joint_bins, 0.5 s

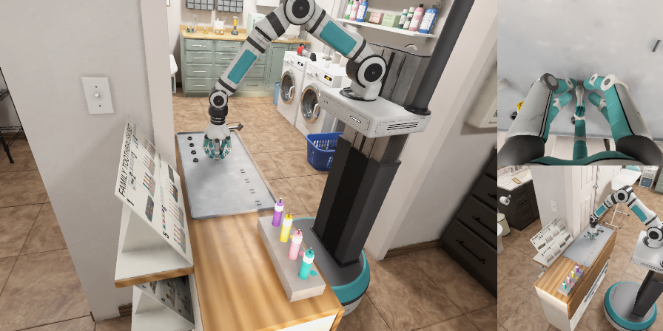R joints 15 53 94 0 33 -52, 598 -143 29, -1 0 -100, 79 61 -1, 30, tips 0 -23 147, 22 -7 147, 13 19 147, -13 19 147, -22 -7 146. Torso joints 814. Base. Camera 902 851 632, -35 -77 -53, -93 37 9

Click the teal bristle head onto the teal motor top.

128 131 126 128 127 128 40 128 130 128 125 129 128 126 125 127 130 126 128 130 129 128 128 128 128 128
